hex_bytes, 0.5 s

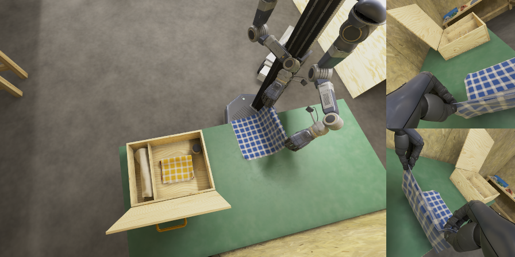R 437 1048 588, -1 98 -18, -66 -14 -74, 0, tips 15 43 123, 21 56 125, 5 54 125, -12 50 121, -28 52 110. L 495 1050 360, -17 99 2, 87 14 48, 0, tips 12 -40 125, 17 -51 126, 4 -49 126, -13 -47 122, -28 -49 109. Base. Camera 2060, 0 92 39, 100 0 0

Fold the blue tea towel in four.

7CC83F84582C7FE804FFF8008008008008008008008008008008008008008008008147B08547BA8017F6FFF800800800800800800800800800800800800800800800800800800
